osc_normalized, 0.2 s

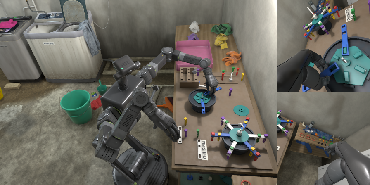R 432 -258 501, 0 0 -100, 100 0 0, 96, tips 15 -12 123, 21 106 124, 4 106 125, -13 107 122, -28 104 102. L 434 480 138, 0 1 -100, -80 60 0, 16, tips 14 -30 124, 23 -61 125, 5 -61 125, -10 -43 56, -22 -42 51. Base. Camera 749 -856 1352, -44 61 -66, 86 50 -12

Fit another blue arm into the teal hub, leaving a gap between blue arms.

[0.000, 0.000, 0.000, 0.000, 0.000, 0.000, -1.00, 0.000, 0.000, 0.000, 0.000, 0.000, 0.000, 0.000, 0.000, 0.000, 0.000, 0.000, 0.000, 0.000, 0.000, 0.000, 0.005, -0.016, -0.021, 0.001, -0.010, -0.017, 0.96, 0.000, 0.000, 0.000, 0.000, 0.000, 0.000, 0.000, 0.000, 0.000, 0.000, 0.000, 0.000, 0.000, 0.000, 0.000, 0.000, 0.000, 0.000]
